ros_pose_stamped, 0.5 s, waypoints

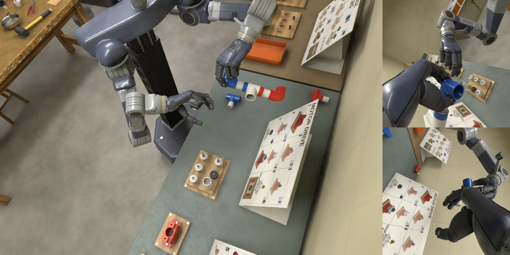R 501 -132 336, 85 22 -47, -17 97 15, 52, tips 15 13 125, 24 80 125, 6 81 126, -10 40 66, -22 39 60. L 501 -7 401, 22 -27 -94, 19 95 -23, 25, tips 15 -24 124, 25 -64 125, 6 -64 125, -10 -43 56, -22 -42 51. Base. Camera 886 -389 1072, -45 22 -87, 68 72 -16
right_pose: {position: {x: 0.5008, y: -0.1322, z: 0.3363}, orientation: {x: -0.034, y: 0.857, z: 0.107, w: 0.502}}
right_gripper: {position: 0.0523}
right_thumb: {thumb_x: 0.0147, thumb_y: 0.0131, thumb_z: 0.1245}
right_index: {index_x: 0.0236, index_y: 0.0804, index_z: 0.1253}
right_middle: {middle_x: 0.0062, middle_y: 0.0805, middle_z: 0.1257}
right_ring: {ring_x: -0.0099, ring_y: 0.0403, ring_z: 0.0662}
right_little: {little_x: -0.0216, little_y: 0.0387, little_z: 0.0596}
left_pose: {position: {x: 0.5009, y: -0.0069, z: 0.4009}, orientation: {x: 0.081, y: 0.981, z: -0.128, w: 0.121}}
left_gripper: {position: 0.0252}
left_thumb: {thumb_x: 0.0153, thumb_y: -0.0236, thumb_z: 0.1245}
left_index: {index_x: 0.0253, index_y: -0.0635, index_z: 0.1255}
left_middle: {middle_x: 0.0057, middle_y: -0.0639, middle_z: 0.1254}
left_ring: {ring_x: -0.0100, ring_y: -0.0433, ring_z: 0.0559}
left_little: {little_x: -0.0219, little_y: -0.0421, little_z: 0.0506}
base: {forward: 0.0000, left: 0.0000, turn_left: 0.000}

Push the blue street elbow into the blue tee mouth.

right_pose: {position: {x: 0.5009, y: -0.1323, z: 0.3366}, orientation: {x: -0.034, y: 0.857, z: 0.107, w: 0.502}}
right_thumb: {thumb_x: 0.0146, thumb_y: 0.0134, thumb_z: 0.1245}
right_little: {little_x: -0.0206, little_y: 0.0388, little_z: 0.0596}
left_pose: {position: {x: 0.5008, y: -0.0103, z: 0.4094}, orientation: {x: 0.073, y: 0.981, z: -0.138, w: 0.115}}
left_gripper: {position: 0.0103}
left_thumb: {thumb_x: 0.0181, thumb_y: -0.0558, thumb_z: 0.1133}
left_index: {index_x: 0.0213, index_y: -0.0444, index_z: 0.1186}
left_middle: {middle_x: 0.0053, middle_y: -0.0506, middle_z: 0.1195}
left_ring: {ring_x: -0.0103, ring_y: -0.0428, ring_z: 0.0556}
left_little: {little_x: -0.0216, little_y: -0.0421, little_z: 0.0505}
